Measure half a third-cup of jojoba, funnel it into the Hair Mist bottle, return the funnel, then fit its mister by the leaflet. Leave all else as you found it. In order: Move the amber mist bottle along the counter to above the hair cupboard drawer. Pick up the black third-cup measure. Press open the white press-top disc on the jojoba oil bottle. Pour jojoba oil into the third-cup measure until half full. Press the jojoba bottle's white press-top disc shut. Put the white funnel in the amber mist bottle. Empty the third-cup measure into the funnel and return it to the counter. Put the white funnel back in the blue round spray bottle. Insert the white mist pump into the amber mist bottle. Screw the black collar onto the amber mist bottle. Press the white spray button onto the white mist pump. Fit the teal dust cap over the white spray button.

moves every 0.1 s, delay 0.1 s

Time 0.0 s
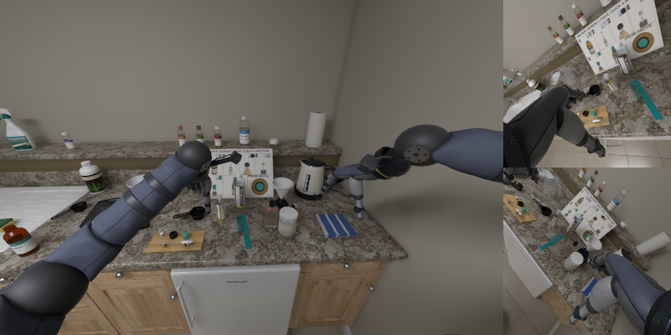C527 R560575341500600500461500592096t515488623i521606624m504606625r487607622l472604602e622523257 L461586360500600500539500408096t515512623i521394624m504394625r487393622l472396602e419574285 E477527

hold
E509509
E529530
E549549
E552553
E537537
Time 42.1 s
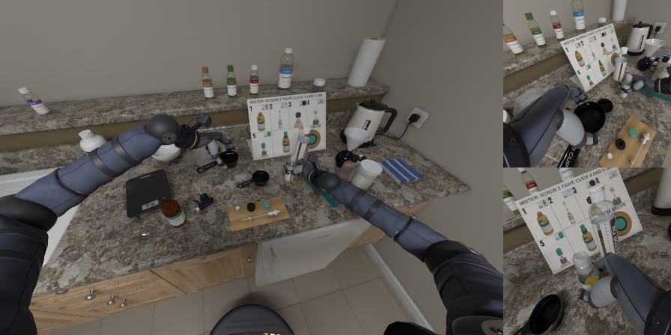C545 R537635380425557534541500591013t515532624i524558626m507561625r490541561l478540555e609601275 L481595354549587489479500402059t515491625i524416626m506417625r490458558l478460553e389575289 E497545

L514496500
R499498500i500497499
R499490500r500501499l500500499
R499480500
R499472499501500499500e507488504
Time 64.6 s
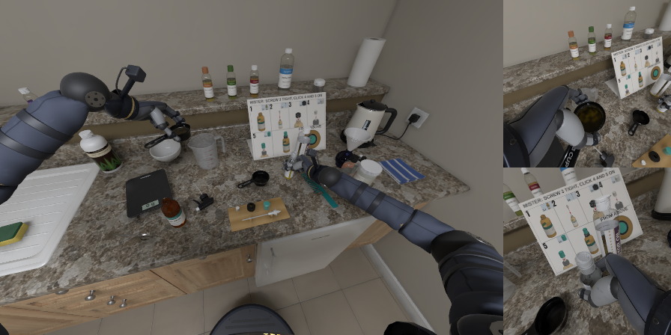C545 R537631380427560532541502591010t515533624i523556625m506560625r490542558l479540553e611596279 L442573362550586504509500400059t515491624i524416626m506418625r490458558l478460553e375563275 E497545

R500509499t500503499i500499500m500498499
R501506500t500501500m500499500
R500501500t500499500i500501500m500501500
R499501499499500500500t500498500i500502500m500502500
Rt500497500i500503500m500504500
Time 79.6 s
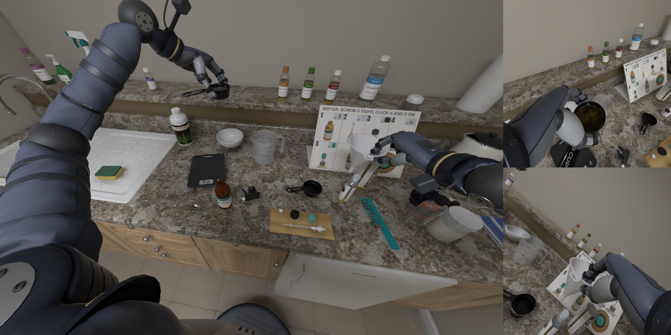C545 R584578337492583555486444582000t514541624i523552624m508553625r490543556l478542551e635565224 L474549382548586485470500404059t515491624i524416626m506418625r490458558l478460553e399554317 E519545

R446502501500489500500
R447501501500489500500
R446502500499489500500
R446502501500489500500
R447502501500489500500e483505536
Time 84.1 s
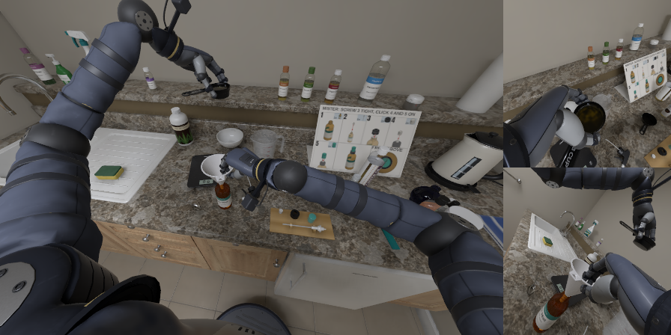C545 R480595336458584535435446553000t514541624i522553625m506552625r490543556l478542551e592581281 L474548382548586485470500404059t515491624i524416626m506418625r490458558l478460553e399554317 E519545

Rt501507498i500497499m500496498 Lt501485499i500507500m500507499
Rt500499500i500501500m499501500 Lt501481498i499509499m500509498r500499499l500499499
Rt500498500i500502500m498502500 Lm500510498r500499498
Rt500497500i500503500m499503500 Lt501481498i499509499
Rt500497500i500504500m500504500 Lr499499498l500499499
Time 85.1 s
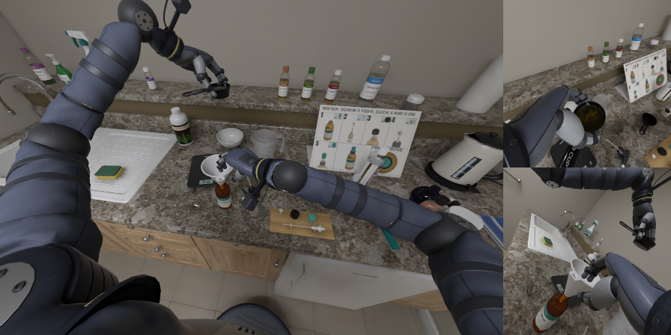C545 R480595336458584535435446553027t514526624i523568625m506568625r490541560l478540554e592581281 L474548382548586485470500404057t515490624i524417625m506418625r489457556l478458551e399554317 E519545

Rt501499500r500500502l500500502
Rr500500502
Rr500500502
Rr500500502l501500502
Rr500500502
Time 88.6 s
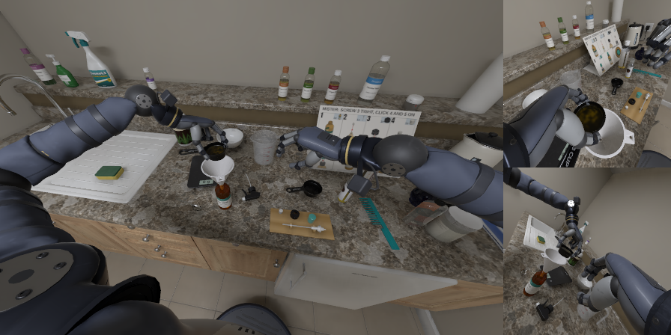C545 R523575331458584535435446553030t515524624i524569625m506569625r490541566l479539559e624559257 L470584352539587468437500422057t515490624i524417625m506418625r489457556l478458551e379561295 E519545

Le503513502
Le504515502
Le505516503
Le506517503
Le507521503
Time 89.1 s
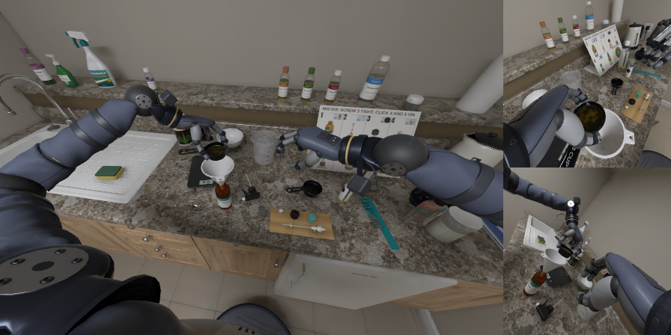C545 R523575331458584535435446553030t515524624i524569625m506569625r490541566l479539559e624559257 L470584352539587468437500422057t515490624i524417625m506418625r489457556l478458551e380568296 E519545

Le509522504
Le512525505
L501500500503501501500e510521503
L501499500508503501500e505515499
R500500499 L501498499511504501500
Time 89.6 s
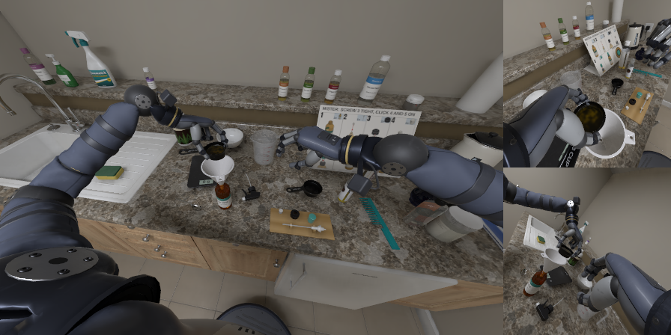C545 R523575331458584535435446553030t515524624i524569625m506569625r490541566l479539559e624559257 L470584352538587470437501422057t515490624i524417625m506418625r489457556l478458551e385580298 E519545

L502499498512504501500
L502499498513504501500
L501499499512504501500
L501498499512503501500
L501499499512503501500
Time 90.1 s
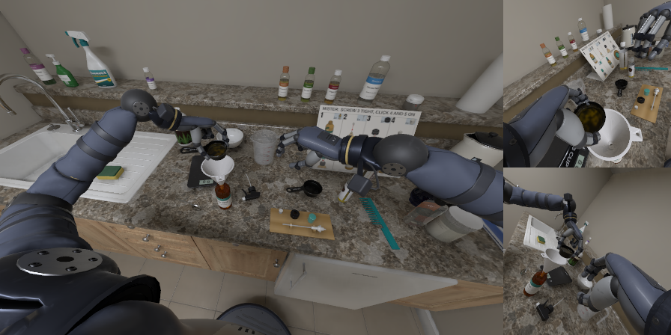C545 R523575331458584535435446553030t515524624i524569625m506569625r490541566l479539559e624559257 L471584352535593488431516429057t515490624i524417625m506418625r489457556l478458551e384581295 E519545

L501499498511503501500
L501499498511503500500
L501499498512504500500
L501499498512503500500
L501499498511503500500
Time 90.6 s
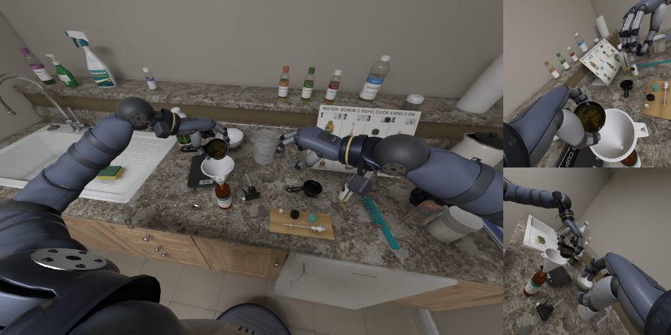C545 R523575331458584535435446553030t515524624i524569625m506569625r490541566l479539559e624559257 L471583352534594505427529438057t515490624i524417625m506418625r489457556l478458551e381581291 E519545

L501499498511503500500
L501500498512503500500
L501500497512504500500
L500500497511504499500
L500500497511503499500
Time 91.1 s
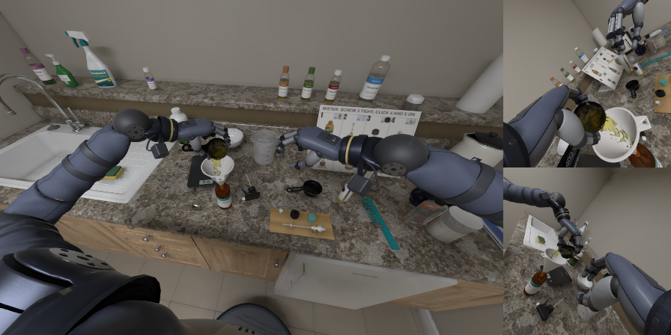C545 R523575331458584535435446553030t515524624i524569625m506569625r490541566l479539559e624559257 L472583352535590526423543452057t515490624i524417625m506418625r489457556l478458551e379584285 E519545

L500500497511503499500
L501500497512503499500
L501500497512503499500
L501499497511504499500
L500499497511504499500
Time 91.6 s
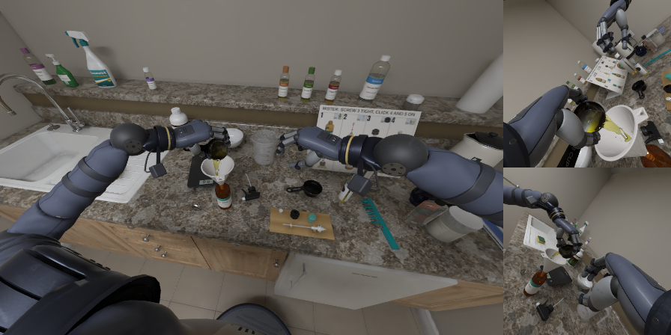C545 R523575331458584535435446553030t515524624i524569625m506569625r490541566l479539559e624559257 L472583351538582543422554468057t515490624i524417625m506418625r489457556l478458551e380592279 E519545

L500500497511503498500
L500501497511503498500
L500500497512503498500
L500500496512503498500
L500500496511504498500
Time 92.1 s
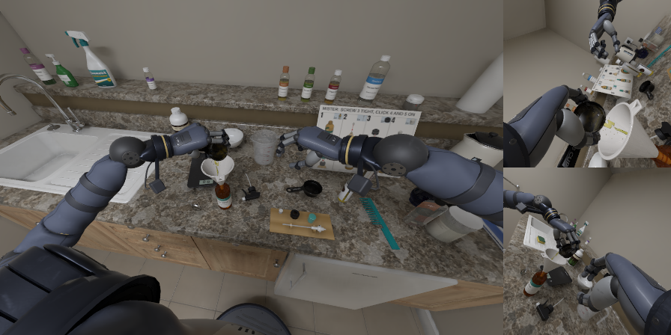C545 R523575331458584535435446553030t515524624i524569625m506569625r490541566l479539559e624559257 L472582350543571556422560484057t515490624i524417625m506418625r489457556l478458551e383600271 E519545

L500501497512504497500
L499501497513504497500
L499501496514504497500
L500501496515504496500
L500501496514504496500
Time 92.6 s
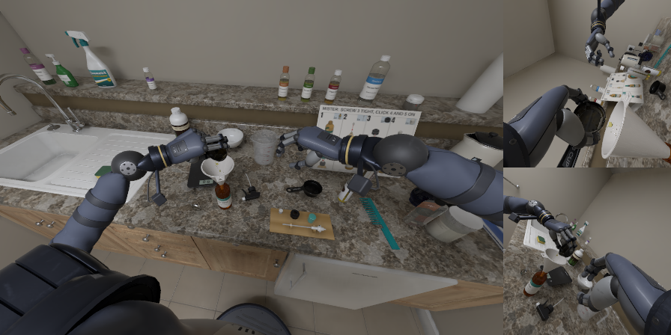C545 R523575331458584535435446553030t515524624i524569625m506569625r490541566l479539559e624559257 L472581348552551568425566507057t515490624i524417625m506418625r489457556l478458551e389610263 E519545

L499501496514504497500
L499501496514505496500
L499502496514505495500
L499502497514504495500
L499501497513503496500
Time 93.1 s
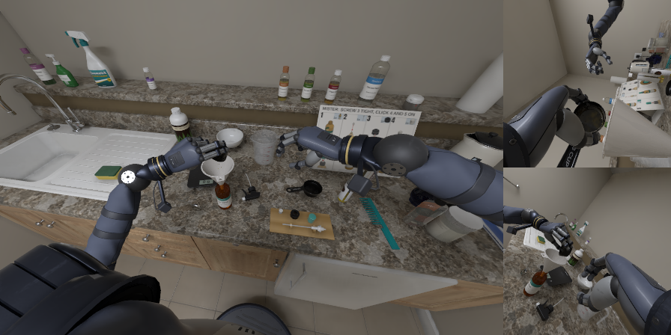C545 R523575331458584535435446553030t515524624i524569625m506569625r490541566l479539559e624559257 L472581346561527574433567531057t515490624i524417625m506418625r489457556l478458551e403623256 E519545

L499500498509503497500
L500500499504502499500
hold
L500500500500500500500
hold
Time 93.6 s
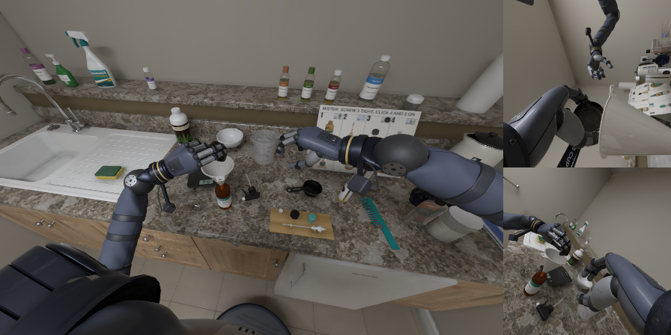C545 R523575331458584535435446553030t515524624i524569625m506569625r490541566l479539559e624559257 L472581345565513575437565543057t515490624i524417625m506418625r489457556l478458551e411628255 E519545

hold
hold
hold
hold
hold
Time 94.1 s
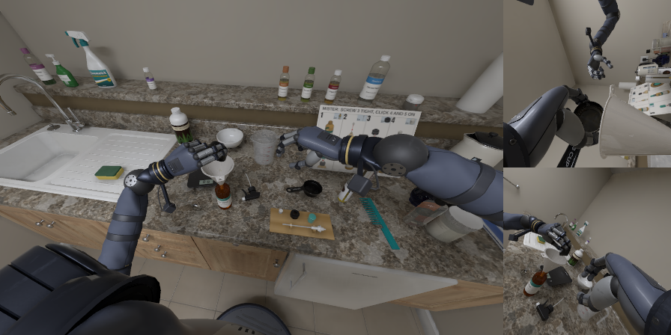C545 R523575331458584535435446553030t515524624i524569625m506569625r490541566l479539559e624559257 L472581345565513575437565543057t515490624i524417625m506418625r489457556l478458551e411628256 E519545

hold
hold
hold
hold
hold
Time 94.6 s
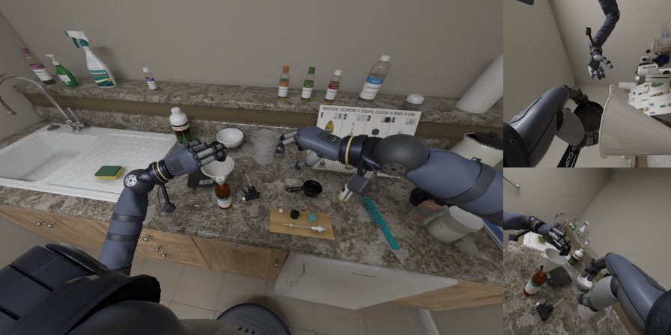C545 R523575331458584535435446553030t515524624i524569625m506569625r490541566l479539559e624559257 L472581345565513575437565543057t515490624i524417625m506418625r489457556l478458551e411628256 E519545

hold
hold
hold
hold
L500500501493498503500
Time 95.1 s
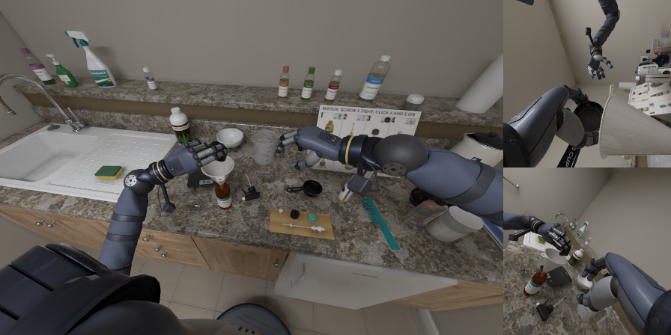C545 R523575331458584535435446553030t515524624i524569625m506569625r490541566l479539559e624559257 L472581345565513575437565543057t515490624i524417625m506418625r489457556l478458551e411628256 E519545

L501499503487496505500
L502497504485495505500e466478506
L501498504483495505500
L501498504483495505500
L501498504483495505500
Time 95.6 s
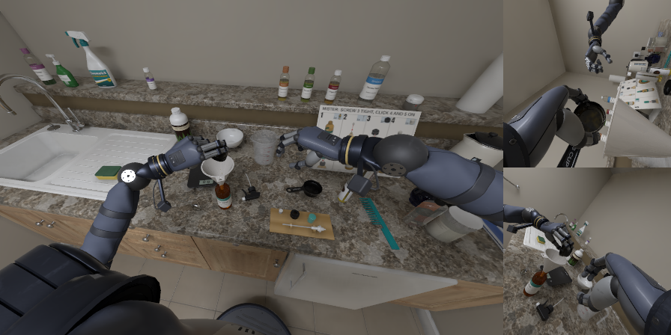C545 R523575331458584535435446553030t515524624i524569625m506569625r490541566l479539559e624559257 L472581347559532574431567526057t515490624i524417625m506418625r489457556l478458551e397618258 E519545

L501498504482495505500
L501499505482494504500
L501499505482494504500
L501499505482495503500
L500499505482495503500
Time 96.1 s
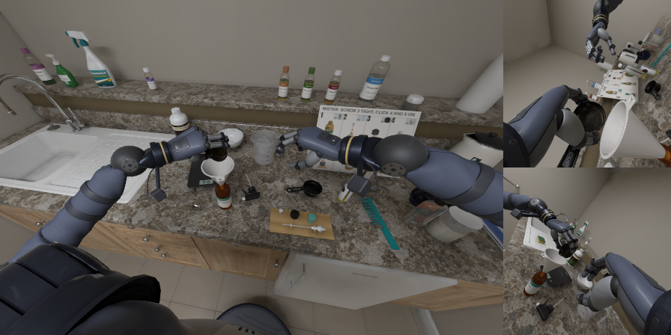C545 R523575331458584535435446553030t515524624i524569625m506569625r490541566l479539559e624559257 L473582349547563562423563493057t515490624i524417625m506418625r489457556l478458551e381600268 E519545

L500500504482495503500
L500500504482494502500
L500500504482494502500
L499499504482495502500
L499499504482495501500e498477517
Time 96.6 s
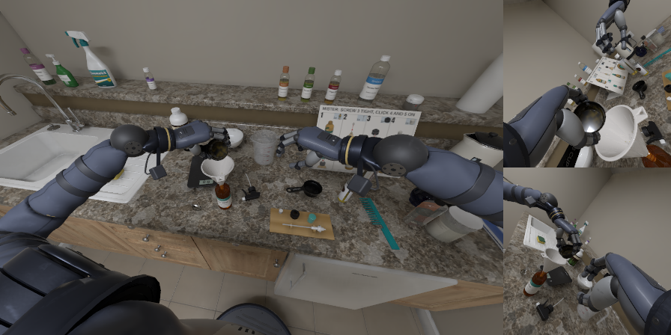C545 R523575331458584535435446553030t515524624i524569625m506569625r490541566l479539559e624559257 L472583351538583540422552465057t515490624i524417625m506418625r489457556l478458551e377585279 E519545

L499500504482495501500e500481516
L499500504482495501500
L499499503483495500500
L498499503484495500500
L495496505488495499500
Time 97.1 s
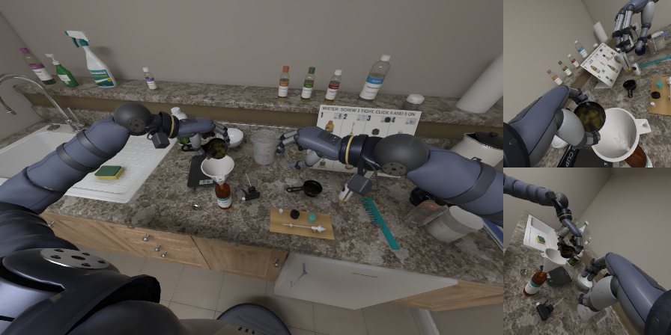C545 R523574331459584535435446553030t515524624i524569625m506569625r490541566l479539559e624559257 L471583352534593513426535443057t515490624i524417625m506418625r489457556l478458551e377575288 E519545

L490491509492494499500
L479488516495492499500
L470488523496490498500
L463495529495488497500
L458502532495487497500
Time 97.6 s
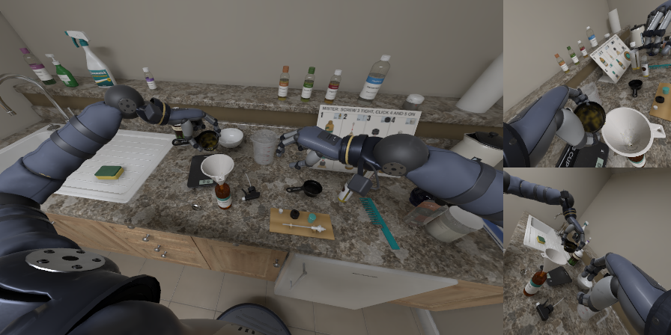C545 R523574331458584535435446553030t515524624i524569625m506569625r490541566l479539559e624559257 L463578359535594502436526428057t515490624i524417625m506418625r489457556l478458551e377572290 E519545

L457508533496487497500
L458513533496486497500
L459516533495486498500
L461520531495486498500
L462524530495486497500
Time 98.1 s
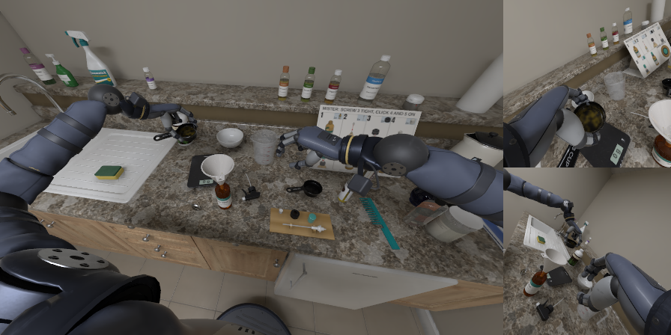C545 R523574331458584535435446553030t515524624i524569625m506569625r490541566l479539559e624559257 L439583377541591503458521412057t515490624i524417625m506418625r489457556l478458551e376571287 E519545

L463527529495487497500
L464529528496487498500
L466533527495486498500
L468536526495486498500
L471539524496486498500
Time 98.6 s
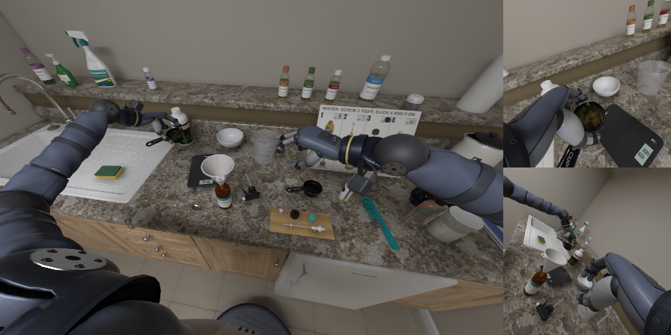C545 R523574331458584535435446553030t515524624i524569625m506569625r490541566l479539559e624559257 L419599393545589505483514402057t515490624i524417625m506418625r489457556l478458551e380578291 E519545

L474542521496486498500
L477545518495486498500
L482546515495487498500
L487544511496488498500
L492536507497490498500
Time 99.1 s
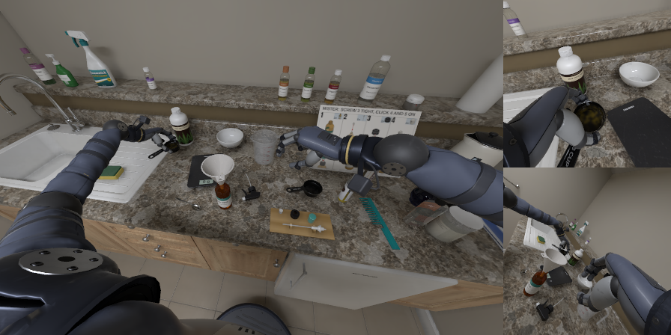C545 R523574331459584535435446553030t515524624i524569625m506569625r490541566l479539559e624559257 L405622404548587508509504401057t515490624i524417625m506418625r489457556l478458551e388586297 E519545

L495526504498493499500
L498514502499496500500
L500505501
hold
hold
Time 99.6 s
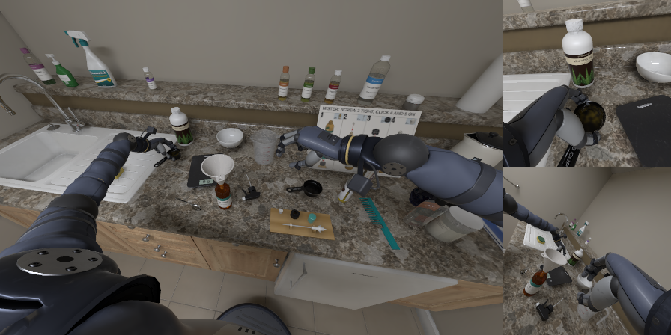C545 R523574331458584535435446553030t515524624i524569625m506569625r490541566l479539559e624559257 L402635407549586510521500402057t515490624i524417625m506418625r489457556l478458551e392591299 E519545

hold
hold
hold
hold
hold
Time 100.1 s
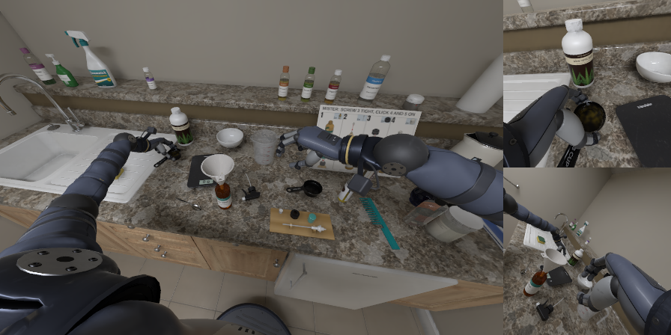C545 R523574331458584535435446553030t515524624i524569625m506569625r490541566l479539559e624559257 L402635407549587510521500402057t515490624i524417625m506418625r489457556l478458551e392591299 E519545

hold
hold
hold
hold
hold
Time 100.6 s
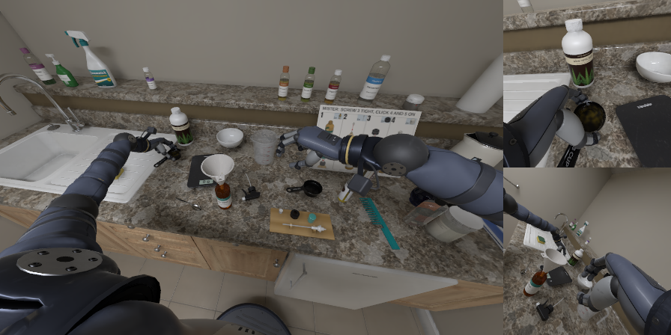C545 R523574331458584535435446553030t515524624i524569625m506569625r490541566l479539559e624559257 L402635407549587510521500402057t515490624i524417625m506418625r489457556l478458551e392591299 E519545

hold
hold
hold
hold
hold
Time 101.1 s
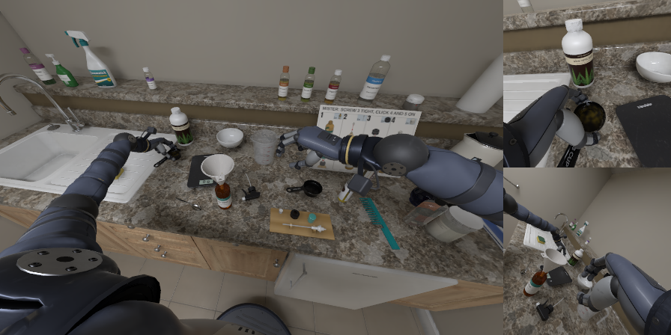C545 R523574331458584535435446553030t515524624i524569625m506569625r490541566l479539559e624559257 L402635407549587510521500402057t515490624i524417625m506418625r489457556l478458551e392591299 E519545

hold
hold
hold
R491503502500497500500 L500508500
R480506505500493500500 L500516499
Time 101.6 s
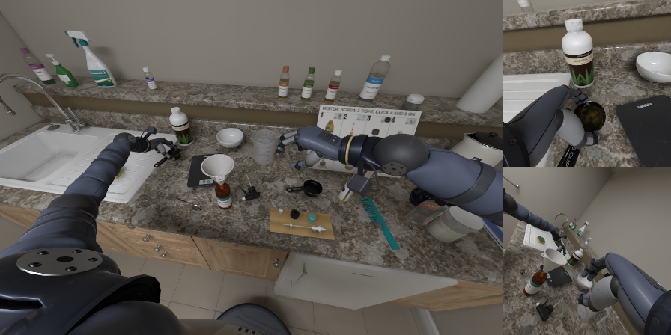C545 R523574331458584535435446553030t515524624i524569625m506569625r490541566l479539559e624559257 L402635407549587510521500402057t515490624i524417625m506418625r489457556l478458551e392591299 E519545

R471509508500490499500 L499518500500499500500
R465510510500488499500 L499517500
R461511511500487500500 L500514500
R461511510500487501500 L499510500t500485499i500507500m500507499
R463511509500487500500e469514526 L500504500t500495500i500502500m500502500
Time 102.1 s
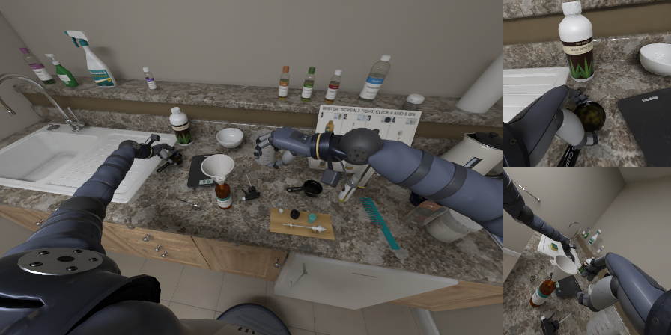C545 R506579335453585526425447539030t515524624i524569625m506569625r490541566l479539559e613563270 L402644406549587511521500402057t515490624i524417625m506418625r489457556l478458551e395594299 E519545

R467510508501489500500 L501501499t500501500i500499500m500499500
R474507506501492500500 Lt500502500i500498500m500498500
R482505504500494500500 Lt500503500i500497500m500497500
R491502502500496500500 Lt500504500i500496500m500496500
Lt500511500i500489500m500488500r500502503l501502503
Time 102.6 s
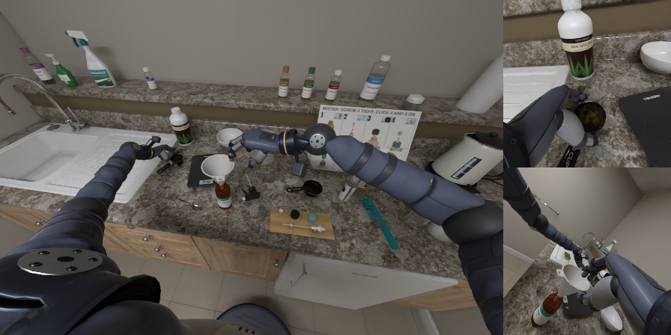C545 R490584338449585517419447525030t515524624i524569625m506569625r490541566l479539559e598570281 L402645406549587511521500402061t515492624i524415625m506416625r489457556l478458551e395594299 E519545

Lt500509500r500501503l500501503
Lr500502506l500501504
Lr500501504
hold
Lr500500502l501500502
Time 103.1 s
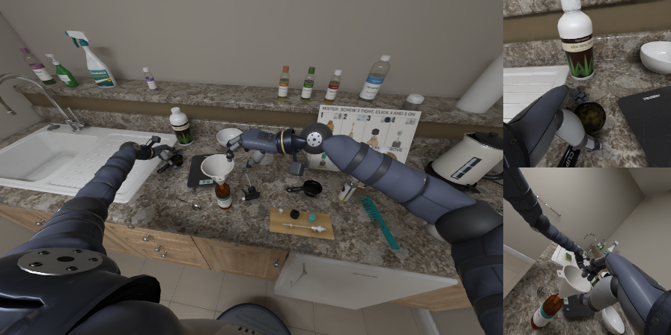C545 R489584339449584516419447523030t515524624i524569625m506569625r490541566l479539559e597571282 L402645406549587511521500402084t515503624i524404625m506404625r490459561l478459555e395594299 E519545

hold
Lr500500502
L500498500r500500502l500500501
L500490500
L500481500e491490498
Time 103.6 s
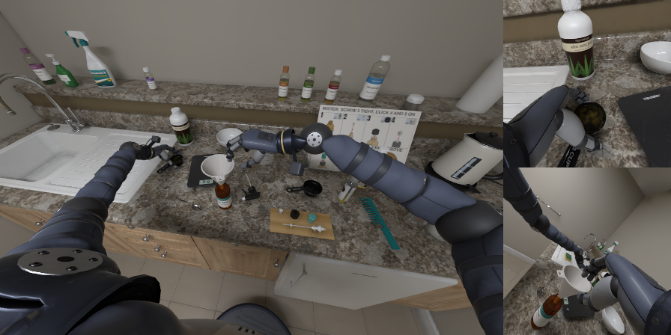C545 R489584339449585516419447523030t515524624i524569625m506569625r490541566l479539559e597571282 L402645407549587511521500402084t515503624i524404625m506404625r490459565l478460558e395594299 E519545

L500476499r500501501l500501501
L500473499
L500477500l501501501
L500482500
L500490500
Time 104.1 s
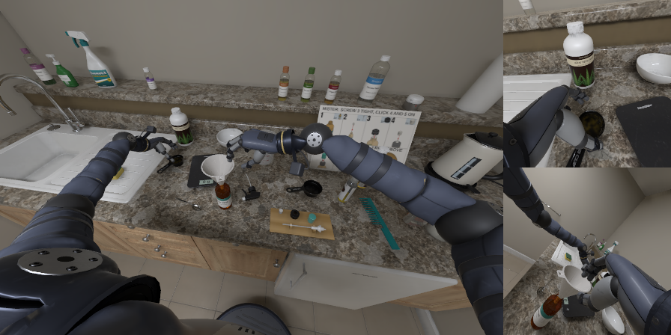C545 R489584339449585516419447523030t515524624i524569625m506569625r490541566l479539559e597571282 L402633407549587511521500402084t515503624i524404625m506404625r490460566l478461559e390589298 E519545

L500496500
hold
hold
hold
hold
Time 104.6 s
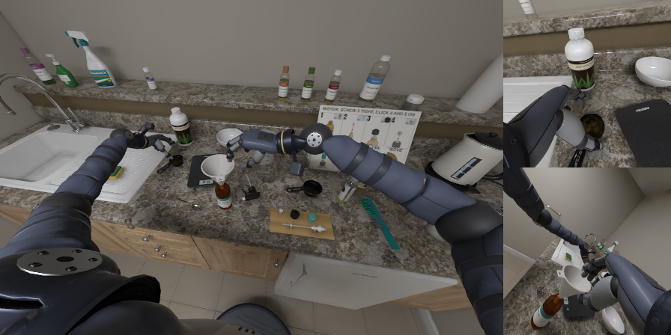C545 R489585339449585516419447523030t515524624i524569625m506569625r490541566l479539559e597571282 L402630406549587511521500402084t515503624i524404625m506404625r490460566l479461559e389588298 E519545

hold
L501499500
hold
R500500500
L500500500
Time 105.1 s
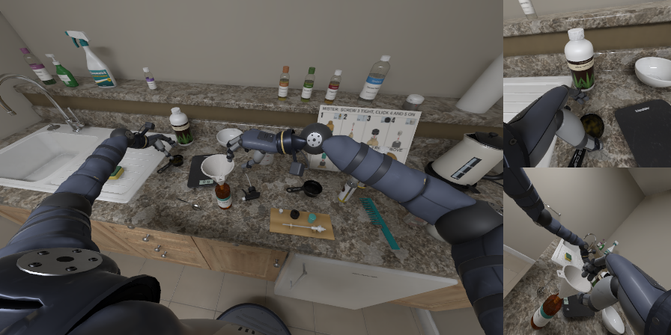C545 R489584339449585516419447523030t515524624i524569625m506569625r490541566l479539559e597571282 L402630407549587511521500402084t515503624i524404625m506404625r490460566l479461559e390588298 E519545

hold
R499501500
R495508501501501502500
R492516502502501503500
R491517502
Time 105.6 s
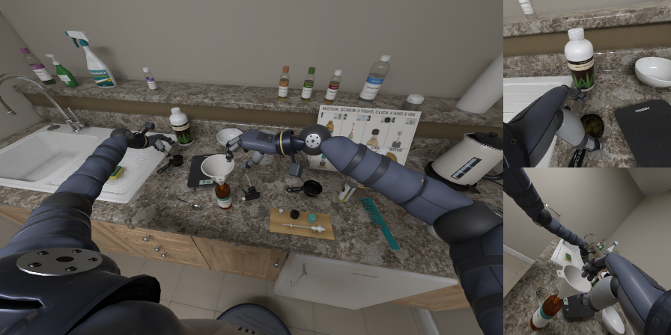C545 R488585339449584516419446523030t515524624i524569625m506569625r490541566l479539559e596572282 L402630407549587511521500402084t515503624i524404625m506404625r490460566l479461559e390588298 E519545

R491515503
R491513503
R492512502
R496508501
hold
